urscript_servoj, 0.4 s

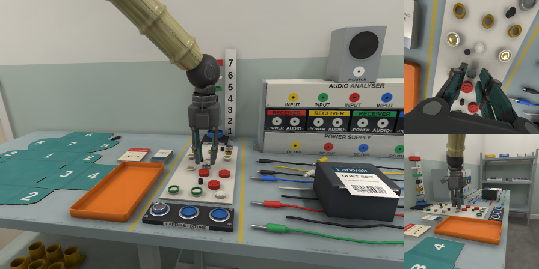R joints 120 4 -48 103 -121 45 125, 604 -636 47, -1 0 -100, -45 -89 1, 29. Torso joints 615. Base. Camera 5 -450 316, 91 -27 -31, -29 -96 -3
servoj([2.0998, 0.0747, -0.8373, 1.7929, -2.1136, 0.7896, 2.1838])
rq_move(189)
set_torso([0.615])
set_base([0.000, 0.000, 0.0000])

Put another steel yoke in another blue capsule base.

servoj([2.0970, 0.0790, -0.8321, 1.7957, -2.1057, 0.7799, 2.1760])
set_base([0.000, 0.000, -0.0001])
